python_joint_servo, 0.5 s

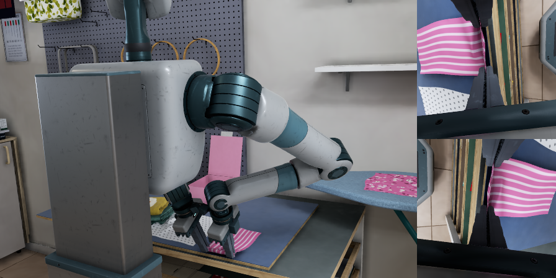R joints 64 20 -127 133 16 -90 39, 366 -65 34, 43 9 -90, 90 -2 43, 2. L joints 65 15 -127 130 19 -90 43, 367 33 33, 43 -10 -90, -90 -3 -43, 2. Torso joints 744. Base. Camera -723 -638 657, 85 50 -20, 50 -87 -4
right.servo_j([1.110, 0.349, -2.208, 2.317, 0.287, -1.573, 0.677])
right.gripper.move(0.002)
left.servo_j([1.135, 0.255, -2.222, 2.275, 0.332, -1.565, 0.748])
left.gripper.move(0.002)
torso.move(0.744)
base.move(0.000, 0.000, 0.000)

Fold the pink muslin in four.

right.servo_j([1.168, 0.368, -2.157, 2.368, 0.375, -1.570, 0.655])
right.gripper.move(0.000)
left.servo_j([1.196, 0.278, -2.169, 2.323, 0.421, -1.547, 0.719])
left.gripper.move(0.000)
